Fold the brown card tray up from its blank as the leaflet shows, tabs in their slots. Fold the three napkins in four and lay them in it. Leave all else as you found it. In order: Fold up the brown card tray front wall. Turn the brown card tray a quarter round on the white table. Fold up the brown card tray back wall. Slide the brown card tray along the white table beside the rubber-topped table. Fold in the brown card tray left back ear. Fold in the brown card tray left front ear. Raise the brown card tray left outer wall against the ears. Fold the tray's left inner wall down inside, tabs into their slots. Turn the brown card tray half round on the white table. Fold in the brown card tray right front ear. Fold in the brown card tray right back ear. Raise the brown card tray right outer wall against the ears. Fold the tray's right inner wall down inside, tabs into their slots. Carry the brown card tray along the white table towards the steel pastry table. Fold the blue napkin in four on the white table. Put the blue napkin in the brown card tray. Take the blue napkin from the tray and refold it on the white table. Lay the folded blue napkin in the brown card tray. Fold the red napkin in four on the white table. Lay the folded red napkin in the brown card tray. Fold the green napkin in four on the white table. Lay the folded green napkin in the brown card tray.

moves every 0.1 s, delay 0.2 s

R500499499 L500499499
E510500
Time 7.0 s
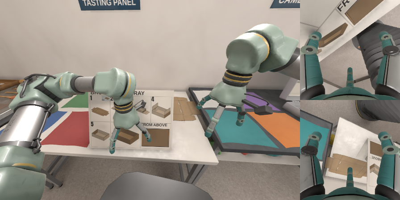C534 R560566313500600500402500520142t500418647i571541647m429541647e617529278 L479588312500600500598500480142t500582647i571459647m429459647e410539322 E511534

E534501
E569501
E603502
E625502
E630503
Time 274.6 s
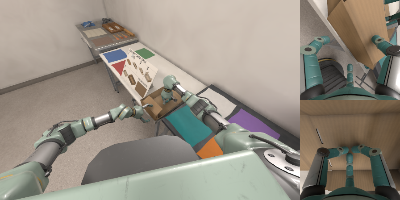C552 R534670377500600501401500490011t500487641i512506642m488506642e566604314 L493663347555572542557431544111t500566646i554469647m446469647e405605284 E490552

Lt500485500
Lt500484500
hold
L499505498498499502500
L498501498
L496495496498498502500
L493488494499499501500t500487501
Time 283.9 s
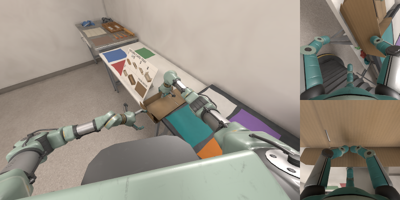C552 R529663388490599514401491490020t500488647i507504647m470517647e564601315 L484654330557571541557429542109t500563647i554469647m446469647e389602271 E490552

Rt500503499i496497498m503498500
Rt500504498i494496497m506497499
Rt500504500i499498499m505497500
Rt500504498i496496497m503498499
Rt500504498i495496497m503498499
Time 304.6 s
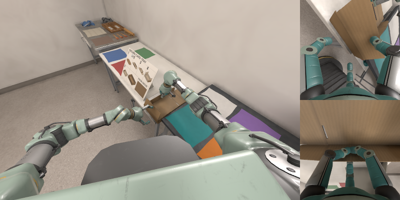C552 R528662387489598514401491489000t500495645i506503645m490505645e565601315 L495652337557571542558430541102t500563646i550471647m450471647e399603280 E490552

L506498503t500498501
L506498503t500495501
L506499503499500501500t500487500i489507500m511507500
L507499504498500502500t500476498i474515496m526515496
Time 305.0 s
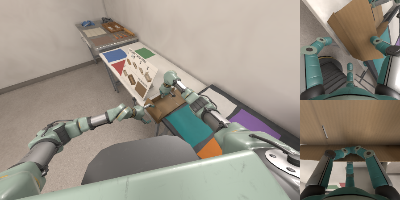C552 R528662387489598514401491489000t500495645i506503645m490505645e565601315 L497652339557572541558430542102t500562647i550471647m450471647e401603282 E490552

L507499504498500503500t500467494i462522489m538522489
L507499504498500504500t500506500i508495500m492495500
L506500503498500504500t500516502i518489503m482490503
L506500503498500504500t500523502
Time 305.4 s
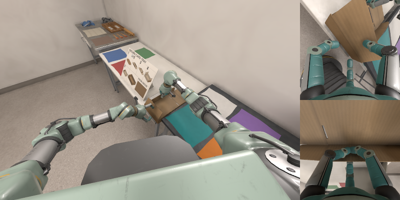C552 R528662387489598514401491489000t500495645i506503645m490505645e565601315 L499652340555573540559432543051t500538645i527485644m473484644e404602285 E490552

L506501504498500503500t500513500
L506501504498499503500t500508500m497498500
L507501503497500503500t500501500i498501500m502501500
L507501503497500505500t500495500
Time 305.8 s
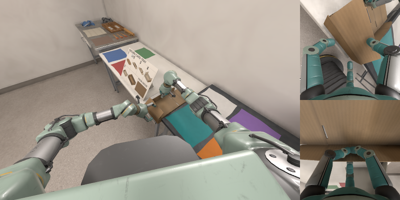C552 R528662387489598514401491489000t500495645i506503645m490505645e565601315 L500653342552576538562435544088t500555646i544474647m456475647e407601288 E490552

L506501503496500506500t500494500e514488517
L506502503495500507500t500494500
L505503503494500507500t500494500i497502500m503502500
L505503503494500508500
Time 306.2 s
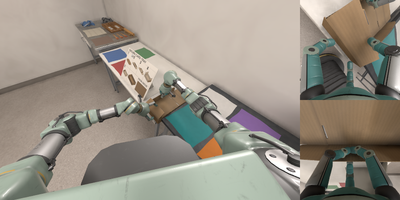C552 R528662387489598514401491489000t500495645i506503645m490505645e565601315 L503653343549580536565440546086t500555646i543475647m458476647e411599291 E490552

L505504503494500509500t500495500
L504503502495500508500t500495500
Lt500495500
Li495503499m505503499
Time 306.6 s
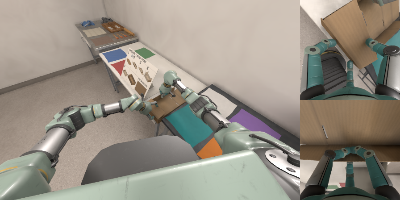C552 R528662387489598514401491489000t500495645i506503645m490505645e565601315 L504654344542586530570448550080t500551646i540477647m460477647e416594297 E490552

Lt500486498i482510496m518510496
Lt500477496i472516491m528517491
Lt500477495m524515492
Lt500490498i493507498m507507498
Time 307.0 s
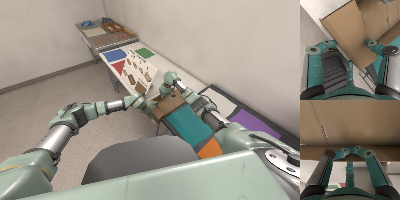C552 R528662387489598514401491489000t500495645i506503645m490505645e565601315 L504655345538588528572453551070t500547646i535478646m464478646e419593299 E490552

Lt500502501i507500502m494500502
L503499501500500500500t500507502i513497504m488497504
R498499499498500499500 L502499501t500509503i514496504m486496504
R498499500496500497500 L502499500499499501500t500508502i511497502m489497502
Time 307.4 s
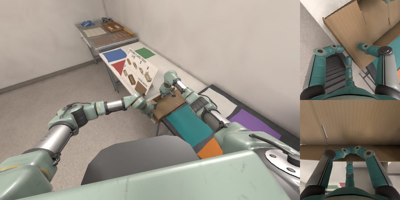C552 R529662388490598514401491489000t500495645i506503645m490505645e565601315 L504655344538588528572453551036t500531643i518485642m481485642e419593299 E490552

R497499500494500496500 L501498499498499502500t500507501i508498501m492498501
R497499500494500496500 L500499499497500503500i506498501m494498501
R497499500496500497500 L500500500496500505500t500504501
L501502501495500508500t500505501i505497501m495497501
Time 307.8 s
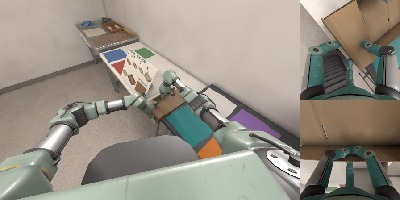C552 R528662388492599511401493489000t500495645i506503645m491505645e562599317 L504655345537589527572454552061t500540646i533481645m467480646e419592300 E490552

L502503501494500509500t500505501m496498500
L502502500495500507500t500505501
Lt500504501
R499499498
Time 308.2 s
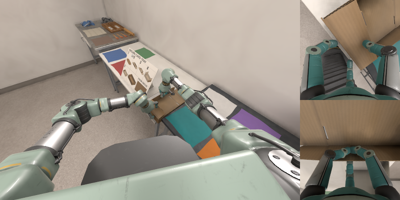C552 R528662388495600507401496490000t500495645i506503645m491505645e558597318 L505656345531592523575462554072t500544646i538478647m462478647e424589302 E490552

hold
R499498498 L499499499500500500500
Lt500501500
hold
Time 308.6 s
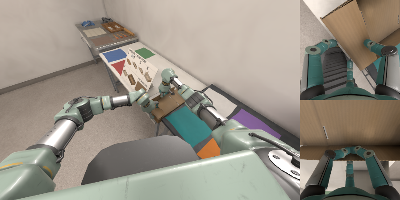C552 R528662388495600507401496490000t500495645i506503645m491505645e558597318 L504656345528594520576466555076t500547647i539477647m461477647e425588303 E490552

hold
Lt500499500
hold
R499498499498500499500 L500499499500500501500
R499498499498500498500 L500500499499500502500
R499497499498500498500 L500500499498500503500t500499500
Rt500514492i481489486m518490488 L500502499497500504500t500499500i498501500m502501500
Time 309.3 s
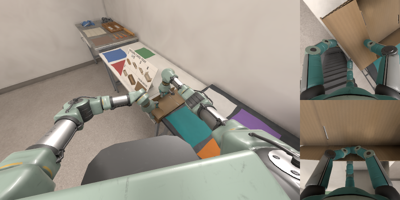C552 R528662388495600507401495490000t500495645i506503645m491505645e558597318 L504656345528594520576466555076t500547647i539477647m461477647e425588303 E490552

Rt500512493i483490488m516491490 L501503499496500506500t500492499i490505499m509506499
R500498498 L502505499494500508500t500485497i481511495m518511495
L502506499493500509500t500498500i501499500m499500500
L501506499493500509500i508496501m493496501
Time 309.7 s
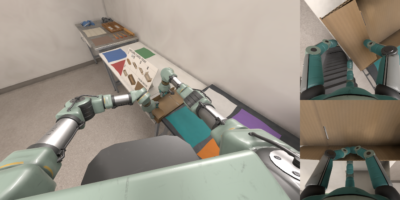C552 R528662388496600505401497490000t500494645i506503646m491505645e556595319 L505656345524595518577470556071t500546647i537479647m463479646e428587304 E490552

Lt500505501i513494502m489494502
Lt500504501i506497501m494497501
Li501500500m499499500
Lt500502501
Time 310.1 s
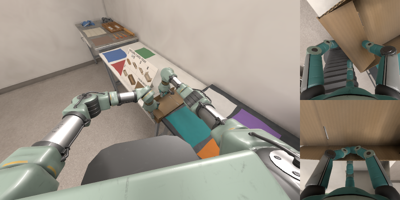C552 R528662388496600505401497490000t500494645i506503646m491505645e556595319 L505658345515598511579481558070t500543646i537478647m463478646e435584307 E490552

Lm501501500
Li498501500m502501500
L500502499498501503500t500497500i496502500m503502500
L500503499496501505500t500493499i492504499m507504499
L500505499495501507500t500493499i493504499m507504499
L500506499494500508500t500493499i493504499m507504499
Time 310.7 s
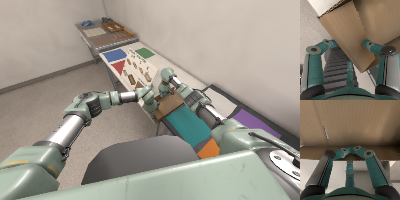C552 R528662388496600505401497490000t500494645i506503646m491505645e556595319 L505658345515598511579482558072t500545647i538478647m462478647e436584307 E490552

L499506498495500508500t500493499i495503499m505503499
Rt500514491i480489485m518490487 L499506498496500507500t500493499i495503499m505503499
Rt500512493i483490488m516491490 L498505497496500505500t500493499i496503499
Rt500514491i480489485m518490487 L498505497496500505500i496503500m504502500
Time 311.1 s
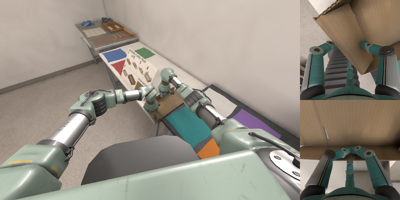C552 R528662388496600505401497490000t500494645i506503646m491505645e556595319 L505660345506600504581492558056t500539646i530482646m470482645e442582308 E490552

Rt500513492i481489487m517490489 L498505497t500494500i497503500m503502500
Ri482489487 L498505497i497502500m503502500
L497505497t500495499i497502499m503502499
Rt500515491i479488484m519489487 L497504497t500495499i496502499m503502499
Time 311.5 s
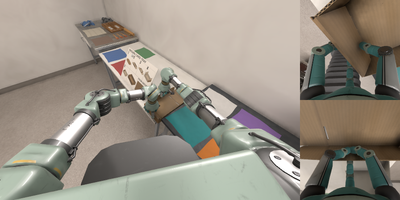C552 R528662388496600505401497490000t500495645i506503646m491505645e556595319 L504662344500600500581500558046t500534645i525485645m474485645e447582308 E490552

Rt500517489i477487481m522488484 L497503498m503502500
Rt500518488i476486480m523487483 L498501498t500496500i498502500
Rt500514492i481489486m518490488 Li498502500m502501500
Rt500513492i482489487m517490489 Lt500496500m502501500
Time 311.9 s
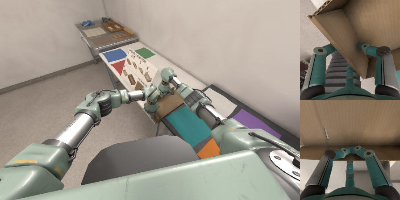C552 R528662388496600505401497490000t500495645i506503646m491505645e556595319 L504664344500600500581500558038t500529645i522487644m478487644e447583308 E490552

Rt500515491i479488484m519489487 Li498501500m502502500
Lt500496500i497502500m503502500
Rt500512493i483490488m516491490 Lt500495499i496503499m504503499
Lt500494498i495504498m505503498
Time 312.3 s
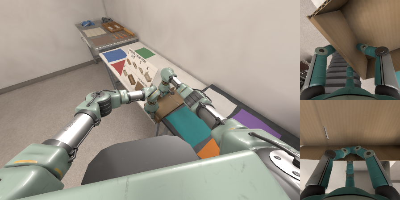C552 R528662388496600505401497490000t500495645i506503646m491505645e556595319 L504664344500600500581500558033t500527645i521488645m480488645e447583308 E490552

Lt500492498i494504498m506504498
Lt500492498i493505498m506504498
Lt500491497i493505497m506505497
Lt500491497i493506497m507506497
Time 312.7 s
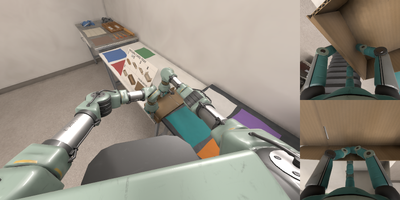C552 R528662388496600505401497490000t500494645i506503646m491505645e556595319 L504664344500600500581500558027t500524645i517489644m483489644e447583308 E490552

Lt500491497i493506497
Lt500495499i498504499m502503499
Rt500514491i481489486m518490488 Lt500498500i501502500m499502501
Rt500516490i478487483m521489486 Lt500499500i502501501m497501501
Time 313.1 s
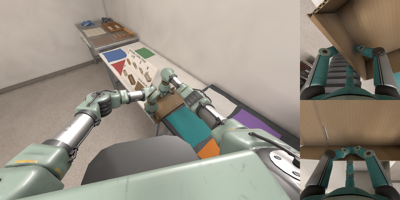C552 R528662388496600505401497490000t500494645i506503646m490505645e556595319 L504664344500600500581500558017t500519644i513492643m487492643e447583308 E490552

Rt500512493i483490488m516491490 L499500498t500499500i502501501m497501501
Rt500514491i480489485m519490487 L498501498t500496499i499504500m501503500
Rt500516490i478488483m521489486 L498502497t500487495i488510493m512510494
Rt500514491i480489485m519490487 L497503497t500484492i485512490m515512490
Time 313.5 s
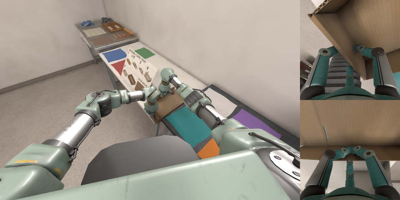C552 R528662388496600505401497490000t500494645i506503646m490505645e556595319 L504664344500600500581500558019t500520645i514491644m486491644e447583308 E490552

Rt500516490i478487483m521489486 Lt500483492i485512490m516511490
Rt500512493i483490488m516491490 Lt500483492m512511492
Rt500514492i481489486m519490488 Li490510493
Rt500516490i478488483m521489486 Lt500484492i489511492m511511492
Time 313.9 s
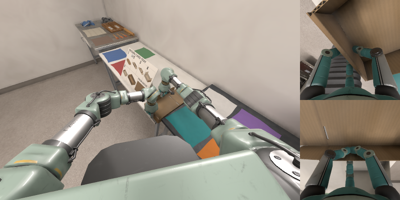C552 R528662388496600505401497490000t500494645i505503646m491505645e556595319 L503665343500600500581500558005t500515643i506494641m493494641e446583308 E490552

Rt500518488i476486480m523487483 Lt500483491i488512491
Lt500482490i488513490m512512490
Li487513489m513513489
Lt500481489i487514489
Lt500480488i486515488m514514488
Lt500479487i485515487m515515487
hold
Lt500477486i484516486m516516486
Lt500476485i483517485m517516485
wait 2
L499501499
L499502499
L499503499500500501500t500475484i484517485m516517485
Rm523488483 L499503498499499501500
L499504498
L499505499499499501500
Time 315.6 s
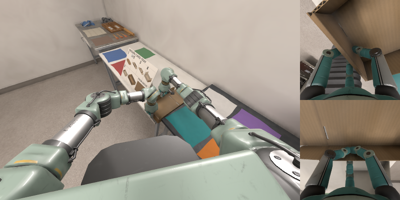C552 R528662388496600505401497490000t500495645i505503645m490505645e556595320 L503665343499600500581501558004t500514644i506495642m494495642e447583308 E490552

L499506499499500502500
Lt500476484i485518485m515517485
L499507498
hold
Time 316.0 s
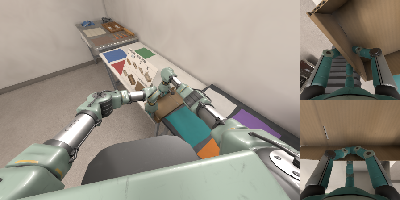C552 R528662389496600505401497490000t500495645i505503645m490505645e556595320 L503665344498600499581502559003t500514643i505494642m494494642e448583308 E490552

Lt500479488i480514482m521514482
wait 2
L498506498t500480488i481514483m519514483
L498504498500500499500t500490495i490508493m510507493
L498503498t500501500i500501500m500501500
L498502498501500498500t500502500i501500500m499500500
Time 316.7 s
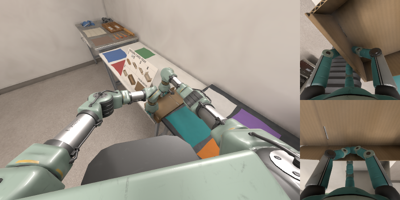C552 R528662389496600505401497490000t500495645i505503645m491505645e556595320 L503666344498600499581503559004t500513643i505494641m495493641e449583308 E490552

L498501498t500503500i502499500m498499500
L499498499t500503500i503499500m497499500
L500497499500500500500t500509501i511495502m490496502
Rt500513492i482490487m517491489 Lt500512503i516494504m485494504
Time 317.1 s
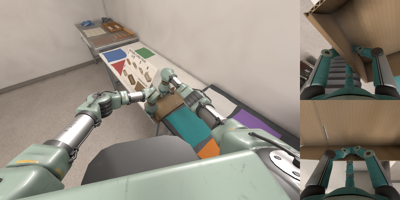C552 R528662388496600505401497490000t500495645i505503645m491505645e556595319 L503666343499600499581501559009t500517643i507492642m493492642e447584307 E490552

Rt500512493i483490488m516491490 Lt500508503m487495504
hold
L499498499i503499501m496499501
hold
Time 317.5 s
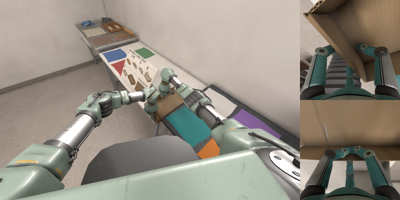C552 R528662388496600505401497490000t500494645i506503646m490505645e556595319 L503666343499600499581501559035t500527646i522487645m479487646e448584307 E490552

Lt500501500i501500501
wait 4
L498498498
hold
hold
hold
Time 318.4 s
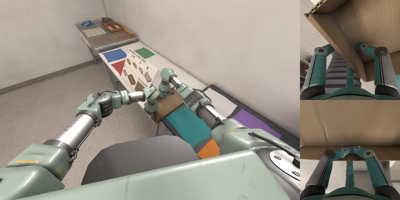C552 R528662388496600505401497490000t500494645i506503646m490505645e556595319 L503666343499600499581501559039t500528647i524486647m477486646e448583307 E490552

hold
L500482499
L501466499501500499500t500496500i496502500m503502501
L502453500t500495500i495503500
L502454499t500495500m504502500
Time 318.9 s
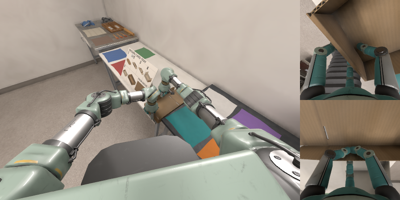C552 R528662388496600505401497490000t500494645i506503646m490505645e556595319 L503664343499600499581501559039t500528647i524486647m477486646e447583308 E490552

L502467500t500495500i495503500m505503500
L502481501t500495500i495503500m505503500
L502493501t500495500i495503500m505503500
L502497501t500495500i495503500m505503500
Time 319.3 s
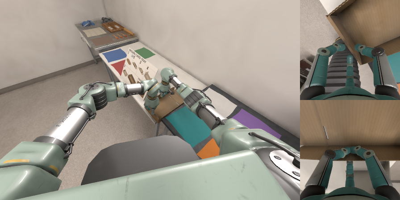C552 R528662388496600505401497490000t500494645i506503646m490505645e556595319 L504650344500600500581500559027t500521647i518489647m481489647e444574311 E490552

Rt500514491i480489485m519490487 L502497501t500495500i495503500m505503500
Rt500513492i482490487m517491489 L502498500t500495500i495503500m505503500
Rt500512493i483490488m516491490 L501501500t500495500i495503500m505503500
L500504499t500497499i496503498m505503498
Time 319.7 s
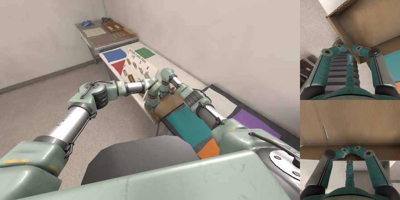C552 R528662388496600505401497490000t500494645i505503646m490505645e556595319 L505649345500600500581500559014t500515647i513493647m487492647e445573311 E490552

Lt500489494i485509491m515509491
Lt500496498i495503497m505503497
Lt500492496i489506493m511506493
Lt500498499i496502498m504502498
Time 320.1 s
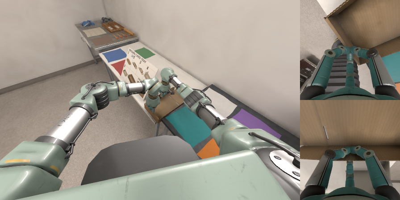C552 R528662388496600505401497490000t500494645i506503646m490505645e556595319 L505651345500600500581500559000t500509645i506497645m494497645e446574311 E490552

Lt500500501i498500500m501500500
Lm501500500
L500500499t500499500
L500502499t500500501i502498501m498498501
L500504499
L499505498i502499501m499499501
L499506498
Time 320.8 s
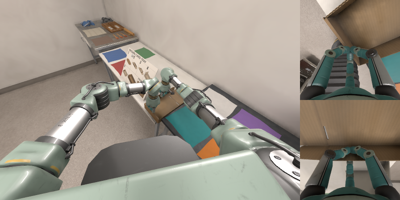C552 R528662388496600505401497490000t500494645i506503646m490505645e556595319 L506651345500600500581500559002t500510646i507496646m492496646e446574311 E490552

L499508498
Rt500514491i480489485m519490487 L499510498m499499501
Rt500516490i478487483m521489485 L499511498500501500500i501498501
Rt500518488i476486480m524487483 L499512498
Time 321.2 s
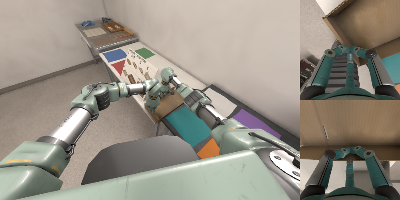C552 R528662388496600505401497490000t500494645i505503646m490505645e556595320 L506652345500600500581500559002t500510647i508496646m492496646e447575311 E490552

L499498499500500500500i502498502
Lm498498503
hold
R500498498 Li501498502m498498502
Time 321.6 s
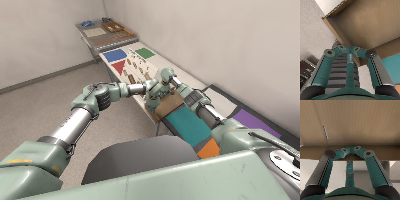C552 R528662389496600505401497490000t500495645i505503645m491505645e556595320 L506652345500600500581500558002t500510647i508496646m492496646e447575311 E490552

Rm523487483
Li501499501
Rt500515490i479488483m520489485 L495495498501500499500t500508500i508495501m491495501
Rt500503496i492495493m509495494 L488485498502500496500t500513500i515491500m484491500
Rt500490500i507504499m496503500 L479478499504500494500t500506500i510494500m489494500
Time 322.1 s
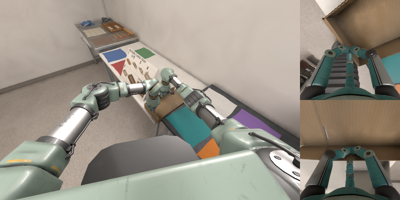C552 R528662388496600505401497490000t500495645i505503646m491505645e556595319 L506652345500600500581500559004t500510647i509495647m492495647e447574311 E490552

Rt500485502i513508501m491506502 L471476502506500492500t500509500i509495499m491495499
R499496497m491507502 L464481504507500491500t500515499i511494499m489494499
R499493497 L459485506507500491500t500523500i517491500m484491500
R500487497t500496500i505503501m496502501 L456488506506500490500t500521500i517491500m483491500
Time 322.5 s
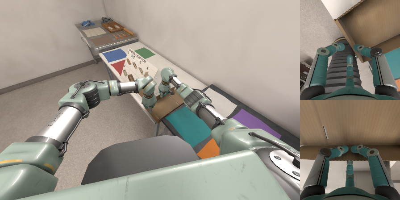C552 R528662388496600505401497490016t500483646i513507645m486508645e556595319 L499646346506600505581492558032t500522647i521487647m478487647e436572311 E490552

R500480497 L456489507506500491500
R500474496t500498500 L455490507506500491500
R499471493 L455492508507500491500
R497472489501504500500t500493500i506504500m494504500 L455495508507500491500i501499500
